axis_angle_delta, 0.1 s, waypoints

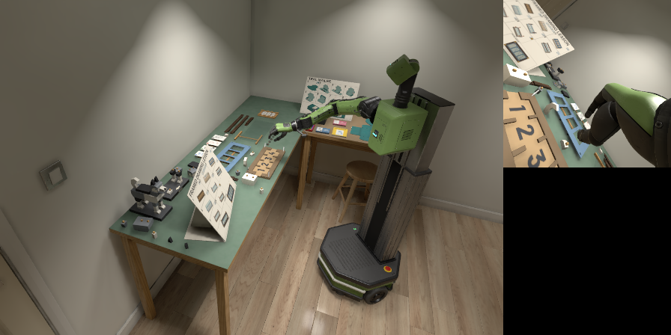R 513 -431 161, 46 -34 -82, 86 -6 51, 16, tips 15 26 124, 15 69 126, 7 44 74, -10 40 66. Base. Camera 1155 1081 1072, -26 -78 -57, -95 31 2

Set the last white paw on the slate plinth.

position: 0.8 -0.7 1.2; rotation: -0.17 -0.08 -0.98 6.1; gripper: 1.5; thumb: 0.0 0.0 0.0; index: 0.0 0.0 -0.1; middle: 0.0 0.0 0.0; ring: 0.0 -0.1 0.0
base: 0.0 0.0 0.0
